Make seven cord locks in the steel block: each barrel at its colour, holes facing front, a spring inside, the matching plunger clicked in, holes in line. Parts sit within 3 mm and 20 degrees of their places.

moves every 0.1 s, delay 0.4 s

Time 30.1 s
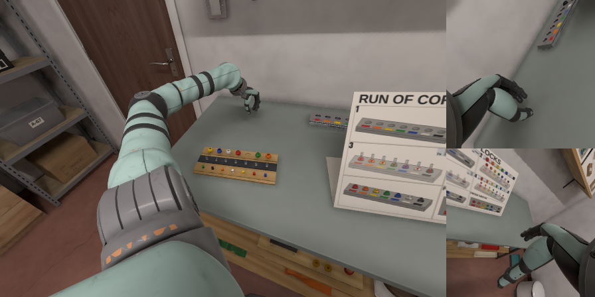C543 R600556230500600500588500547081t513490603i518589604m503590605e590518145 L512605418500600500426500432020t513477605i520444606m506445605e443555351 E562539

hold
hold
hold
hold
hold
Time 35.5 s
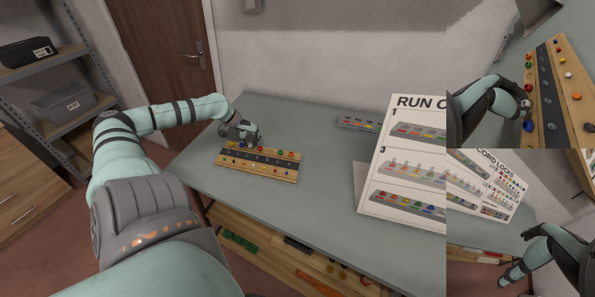C543 R600556230500600500588500547081t513490603i518589604m503590605e590518144 L506616381500600500401500483013t512474605i520449605m506448605e423558340 E562539

L503486531500505500500
L502491523500504500500
L501494512
L500496503501501500500
hold
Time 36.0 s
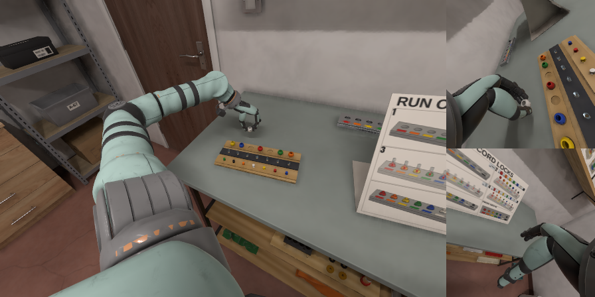C543 R600556230500600500588500547081t513490603i518589604m503590605e590518144 L507606394500600499400500491013t512474605i520449605m506448605e429556345 E562539

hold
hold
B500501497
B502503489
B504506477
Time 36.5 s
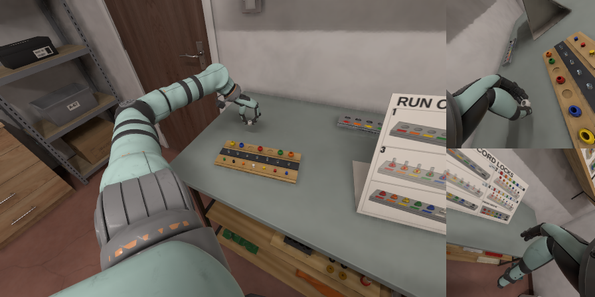C543 R600556230500600500588500547081t513490603i518589604m503590605e590518144 L508605399500600500400500494013t512474605i520449605m506448605e435557347 E562539

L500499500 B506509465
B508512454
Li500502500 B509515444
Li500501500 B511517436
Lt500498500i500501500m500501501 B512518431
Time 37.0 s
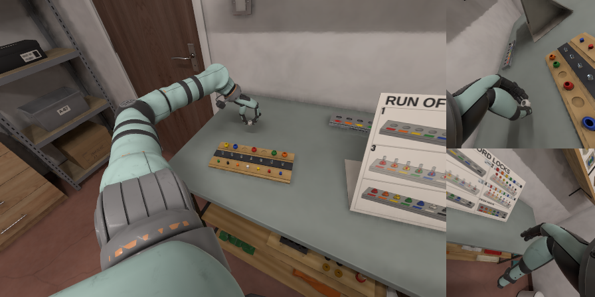C543 R600556230500600500588500547081t513490603i518589604m503590605e590518145 L508605399500600500400500494012t513473605i520449605m506448605e435557348 E562539

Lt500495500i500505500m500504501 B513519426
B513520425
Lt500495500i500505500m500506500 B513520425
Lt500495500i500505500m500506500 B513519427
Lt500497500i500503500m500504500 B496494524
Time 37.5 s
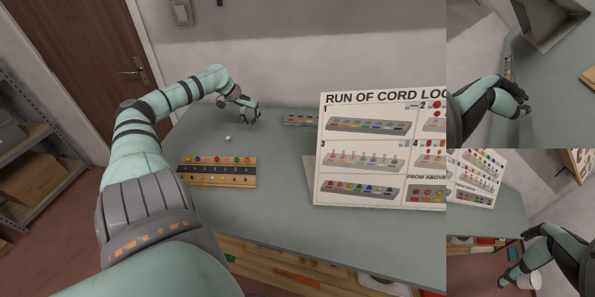C543 R600556230500600500588500547081t513490603i518589604m503590605e593518146 L508605399500600500400500494008t513471604i520451605m506449605e432557345 E562539

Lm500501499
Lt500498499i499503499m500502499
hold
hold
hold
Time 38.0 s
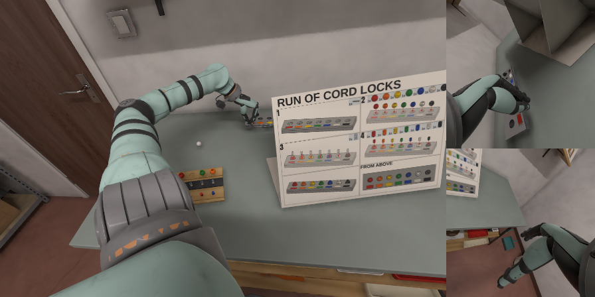C544 R598557229498600498588502548081t513490603i518589604m503590605e582517136 L505607397498600498400498494000t513465605i520457606m506456606e435556346 E562539

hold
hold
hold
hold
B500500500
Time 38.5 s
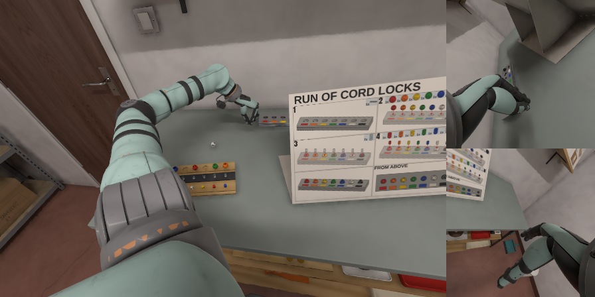C543 R600556230499600499588501548081t513490603i518589604m503590605e589518144 L508605399500600499400500494000t512466605i520459605m506457605e434557346 E562539

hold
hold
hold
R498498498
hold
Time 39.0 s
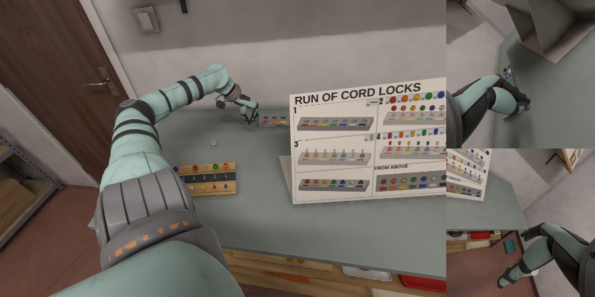C543 R600555230500600500588500547081t513490603i518589604m503590605e591518145 L508605399500600500400500494000t512466605i520459605m506457605e435557348 E562539

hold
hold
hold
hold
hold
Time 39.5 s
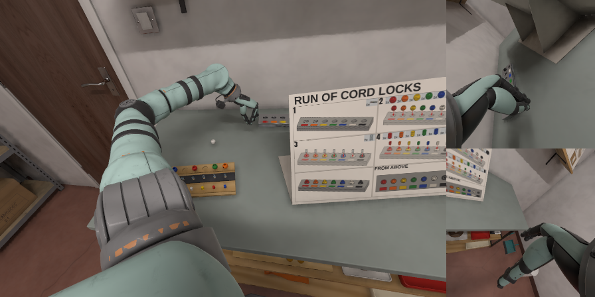C543 R600555230500600500588500547081t513490603i518589604m503590605e590518144 L508605399500600500400500494000t512466605i520459605m506457605e435557347 E562539

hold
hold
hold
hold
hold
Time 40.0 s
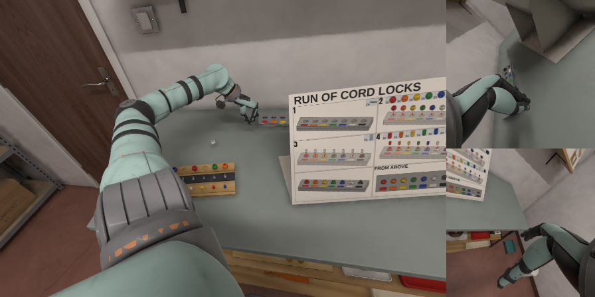C543 R600556230500600500588500547081t513490603i518589604m503590605e590518144 L508605399500600500400500494000t512466605i520459605m506457605e435557347 E562539

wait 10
L494498500i500499500m499500500
L487499501t500503500i501495501m500495500
L479500501t500509500i502489501m500490500
L471501502t500511500i501487500m500488500
L463501504i500489500m500492500
L457502505i499493499
L454503505
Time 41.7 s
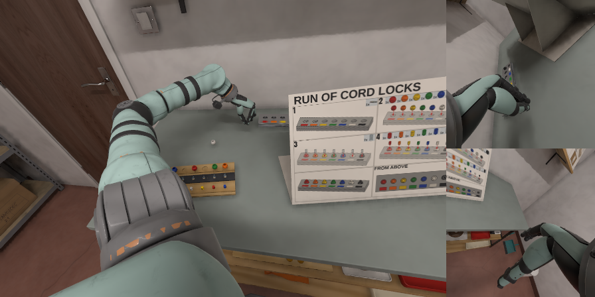C543 R600556230500600500588500547081t513490603i518589604m503590605e590518144 L503605400500600500400500494002t512468605i520456606m505452605e432557346 E562539

L455504505
L461505505
L470506503
L482508501
L493508500
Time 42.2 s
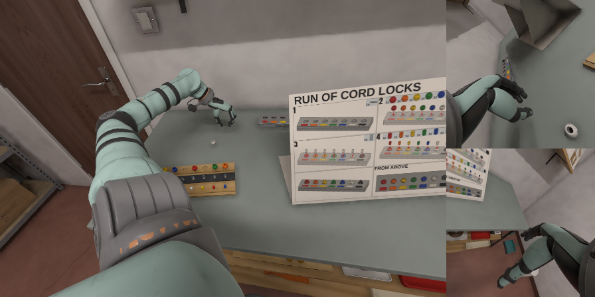C543 R600556230500600500588500547081t513490603i518589604m503590605e590518144 L480607403501600500400501494020t512477605i520445605m505445605e423560340 E562539

L498505499
hold
hold
hold
L499492498
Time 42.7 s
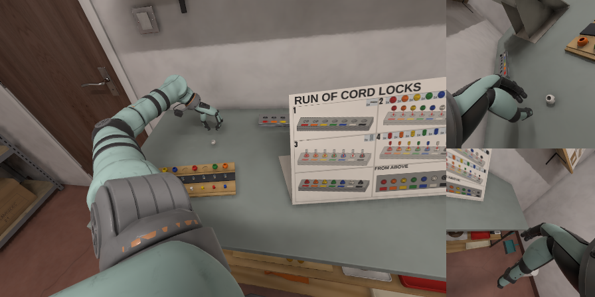C543 R600556230500600500588500547081t513490603i518589604m503590605e590518144 L471612404500600500400500494020t512477605i520444605m505445605e422563338 E562539

L495486496501501500500
L484486490501506500500
L472487483500512500500
L466489480500515500500
L467491481500515500500
L475493485499513500500
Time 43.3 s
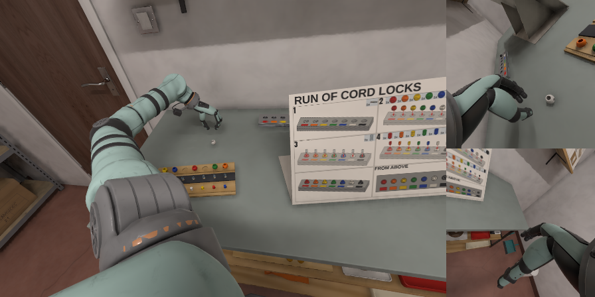C543 R600556230500600500588500547081t513490603i518589604m503590605e590518144 L469609403500600501400500496020t512477605i520444605m505445605e419561337 E562539

L484495489499510500500
L492497494
L497498498500502501500
hold
hold
